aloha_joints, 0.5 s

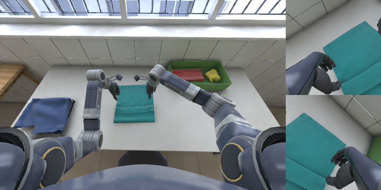R joints 22 54 -80 78 44 -80 51, 492 -42 865, -40 3 -92, 92 6 -39, 42, tips 15 18 124, 21 75 126, 4 76 125, -12 76 121, -27 78 109. L joints 12 23 -12 88 13 -95 8, 480 177 869, -38 -18 -91, -92 0 39, 43, tips 15 -18 124, 21 -76 125, 4 -75 125, -12 -76 121, -28 -78 109. Torso joints 640. Base. Head 0 58. Camera 103 0 1487, 53 0 -85, 0 -100 0
[0.204, 0.400, -0.206, 1.536, 0.223, -1.665, 0.135, 0.44, 0.015, -0.018, 0.124, 0.021, -0.076, 0.125, 0.004, -0.075, 0.125, -0.012, -0.076, 0.121, -0.028, -0.078, 0.109, 0.380, 0.947, -1.389, 1.360, 0.772, -1.394, 0.886, 0.44, 0.015, 0.018, 0.124, 0.021, 0.075, 0.126, 0.004, 0.076, 0.125, -0.012, 0.076, 0.121, -0.027, 0.078, 0.109, 0.640, 0.000, 0.000, 0.000, 0.000, 1.011]

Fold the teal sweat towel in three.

[0.233, 0.018, -0.240, 1.891, 0.100, -1.376, -0.019, 0.45, 0.015, -0.018, 0.124, 0.021, -0.076, 0.125, 0.004, -0.075, 0.125, -0.012, -0.076, 0.121, -0.028, -0.078, 0.109, 0.664, 0.789, -1.684, 1.746, 0.346, -1.304, 1.035, 0.44, 0.015, 0.018, 0.124, 0.021, 0.075, 0.126, 0.004, 0.076, 0.125, -0.012, 0.076, 0.121, -0.027, 0.078, 0.109, 0.640, 0.000, 0.000, 0.000, 0.001, 1.011]
